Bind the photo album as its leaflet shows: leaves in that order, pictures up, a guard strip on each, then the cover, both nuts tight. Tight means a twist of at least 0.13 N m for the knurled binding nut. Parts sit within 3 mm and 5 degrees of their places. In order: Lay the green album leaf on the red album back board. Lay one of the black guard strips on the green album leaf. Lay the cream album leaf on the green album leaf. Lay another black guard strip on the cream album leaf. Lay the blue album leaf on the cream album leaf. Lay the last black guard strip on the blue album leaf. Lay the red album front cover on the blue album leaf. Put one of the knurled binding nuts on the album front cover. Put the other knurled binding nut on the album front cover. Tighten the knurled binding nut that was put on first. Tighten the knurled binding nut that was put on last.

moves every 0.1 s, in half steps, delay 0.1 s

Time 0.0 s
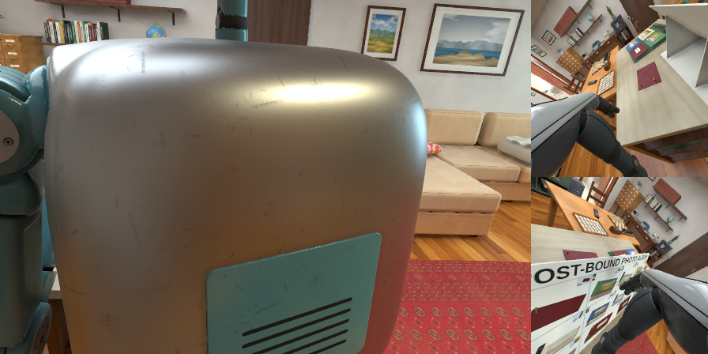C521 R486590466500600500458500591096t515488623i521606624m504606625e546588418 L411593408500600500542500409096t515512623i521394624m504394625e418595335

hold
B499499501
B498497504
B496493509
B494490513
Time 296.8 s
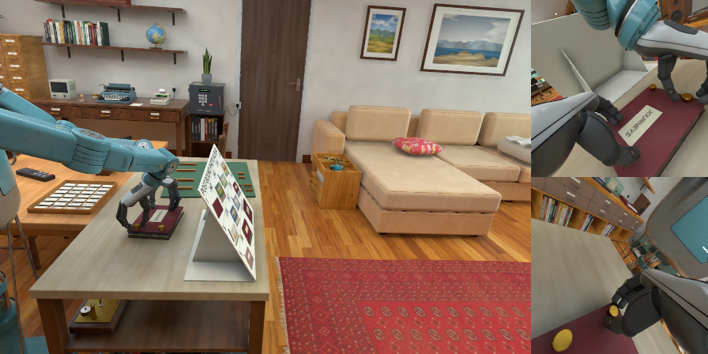C521 R404638487499600501419500442026t515526625i524567625m506567625e394565447 L416638521495594466405507531055t518487624i521417625m505417625e326584540

R503500500497438497500
R501502499499478499500
hold
R501502501
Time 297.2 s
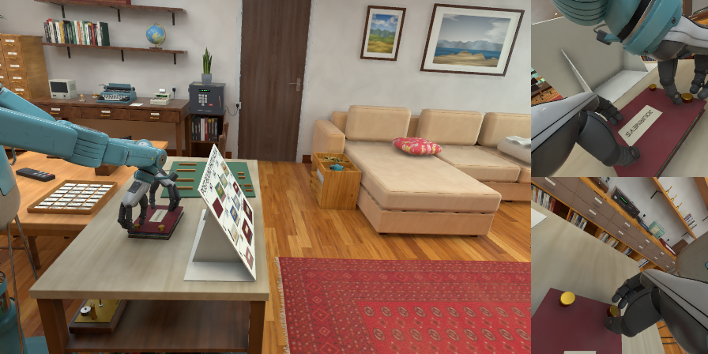C521 R405638487500600500454500411026t515526625i524567625m506567625e392564451 L416638521495594466405507531055t518487624i521417625m505417625e326584540

hold
Rt500502500m501499500
Rt500506500i500496500m501495500
R501502501t500506500m500495500
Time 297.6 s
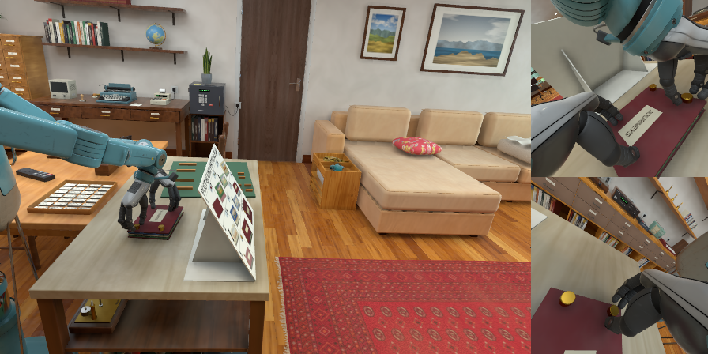C521 R405638487500600500454500411026t515526625i524567625m506567625e392564451 L416638521495594466405507531055t518487624i521417625m505417625e326584540

Rt500506500i500496500m500495500
Rt500505500i500496500m500495500
Rt500500499i500496501m500495500
Rt500499499i500496500m500494500
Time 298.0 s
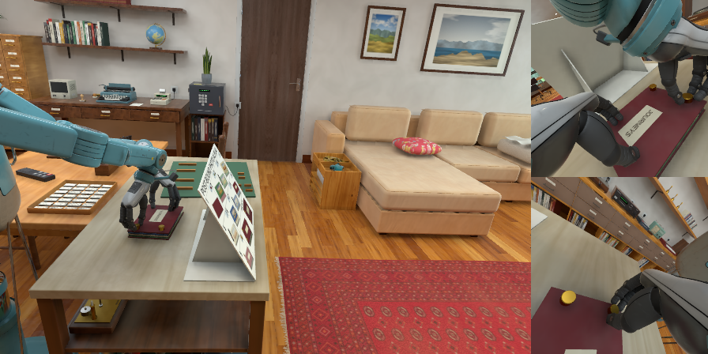C521 R405638488500600500454500411015t515532625i524562625m507561626e391564451 L416638521495594466405507531055t518487624i521417625m505417625e326584540

Rt500504499i500499499m500499499
Rt501512498i499497499m500497498
R501500501500528500500t501519495i499495498m499494497
R501500501500572500500t502521493i498492497m499491496
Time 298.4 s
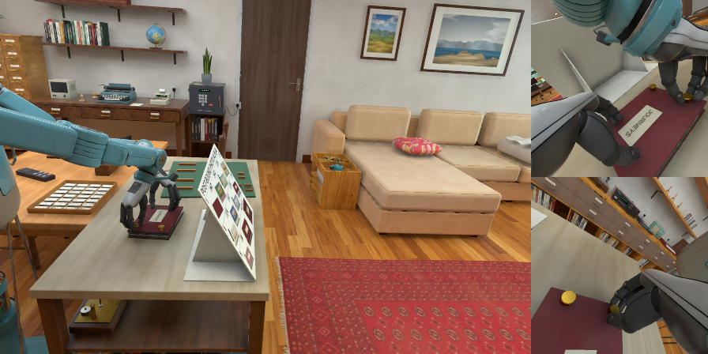C521 R405638488500600500448500415011t515534625i524561625m507559626e391564451 L416638521495594466405507531055t518487624i521417625m505417625e326584540

R500502500500600500500
R501500499500610500500i498491497e535510441
R500500500500612500500
R500500500500612500500
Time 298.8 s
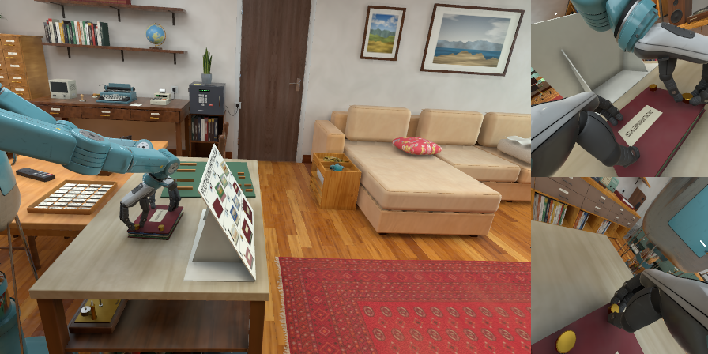C521 R405638488501600500403501474010t514534624i524560625m506557625e397566440 L416638521495594466405507531055t518487624i521417625m505417625e326584540

R499500499501610501500e535522381
R499498499501612501500
R499498499501612501500
R499498501501612501500
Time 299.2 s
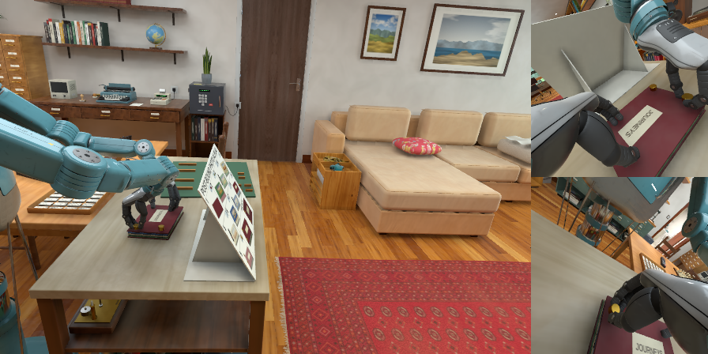C521 R405638488501600499414502552009t514535624i524560625m506557625e403571416 L416638521495594466405507531055t518487624i521417625m505417625e326584540

R499498501503608500500e498504397
R499498501503602500500
R497498500503596500500e489506432
R497498503503590500500
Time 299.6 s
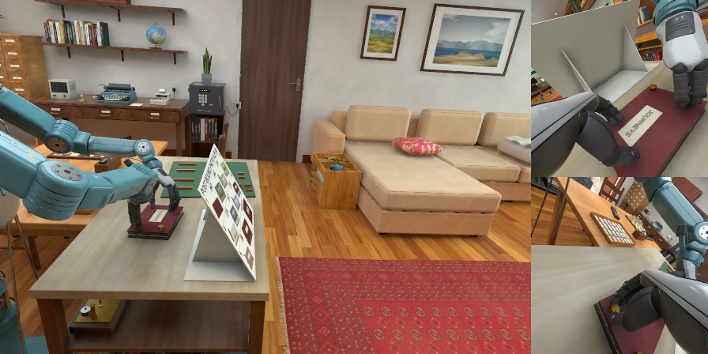C521 R405638487501600498464502593009t514535624i524560625m506557625e402571401 L416638521495594466405507531055t518487624i521417625m505417625e326584540

R497498503503586500500t505518494i498491497
R497498503503590500500
R498498504503596500500
R501498504501602499500
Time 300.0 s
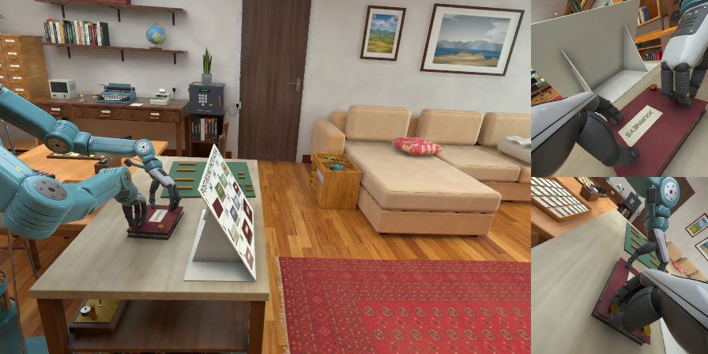C521 R405638487500600499536501593009t514535624i524560625m506557625e395580393 L416638521495594466405506531055t518487624i521417625m505417625e326584540

R501498504501608499500
R501498504500612497500
R503498503500612497500
R504498504499612499500e447546597
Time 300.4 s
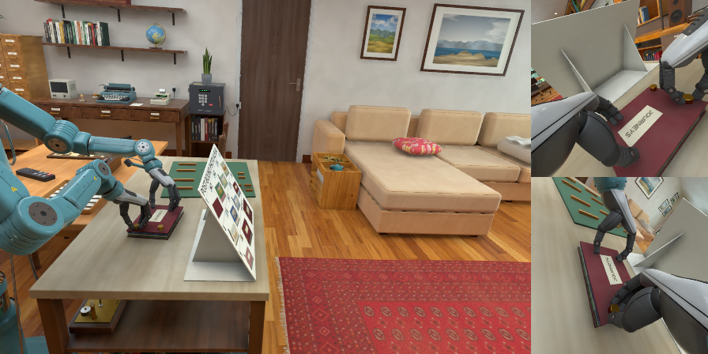C521 R405638487499600500592500540009t514534624i524560625m506557625e383594404 L416638522495594466405506531055t517487624i521417625m505417625e326584540

R504498504499612499500
R503496503499588499500
R500496503499546499500
hold
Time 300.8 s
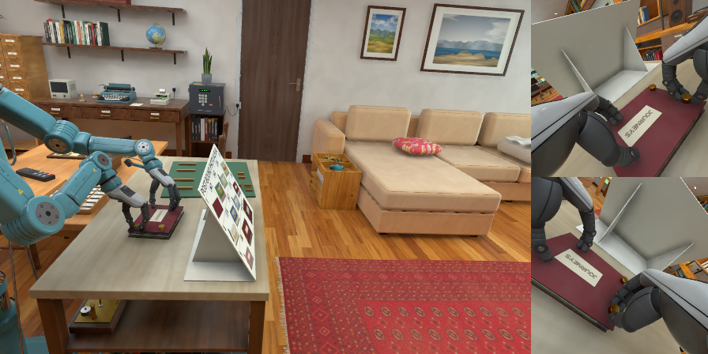C521 R405638488499600501599501483009t514534624i524560625m506557625e376599418 L416638522495594466405506531055t517487624i521417625m505417625e326584540

hold
Rt504515496i499493498m500495498
Rt501505499i500497499m500498499
Rt500499500i500501500m500501500
Rt500499500
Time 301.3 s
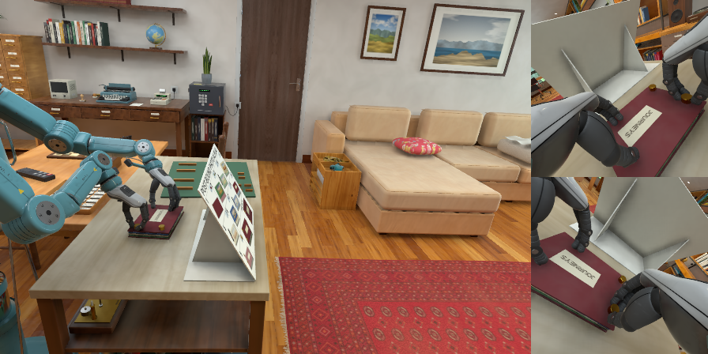C521 R405638487500600500598500481011t514534625i524561625m506558625e375599419 L416638522495594466405506531055t517487624i521417625m505417625e326584540

Rt500499500i499502500m500502500
Rt500499500i500502500
Rt501495499i500505500m500507499
Rt501493499i500505500m500509499
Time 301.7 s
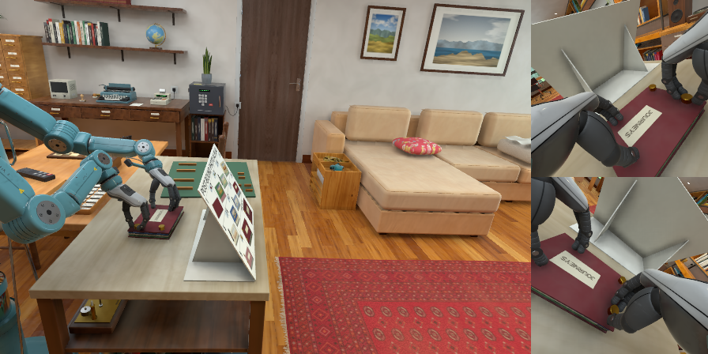C521 R405638488500600500598500481016t514531625i524563625m506560626e375599420 L416638522495594466405506531055t517487624i521417625m505417625e326584540

Rt501495500i500503500
Rt501498500m500503500
R500500500500498500500m500500501
R500500500500490500500
